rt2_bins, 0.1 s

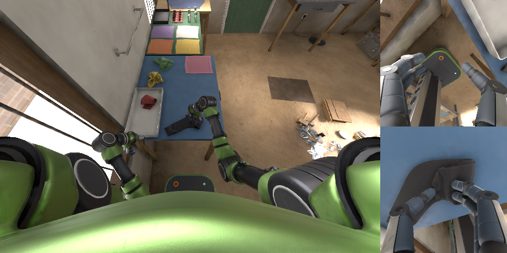R 535 -28 806, 0 -1 -100, -32 -95 1, 29, tips 0 -24 146, 12 23 147, -12 22 147. L 329 312 842, 0 0 -100, 71 -71 0, 65, tips 0 42 146, 12 -41 147, -12 -41 147. Base. Head 0 63. Camera 96 1 1575, 45 0 -89, 0 -100 0

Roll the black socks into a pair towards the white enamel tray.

0 128 127 132 137 125 128 196 128 128 128 128 128 128 128 128 128 128 128 128 128 128 128 122 128 128 128 128 128 128 128 128 128 128 128 128 128 128
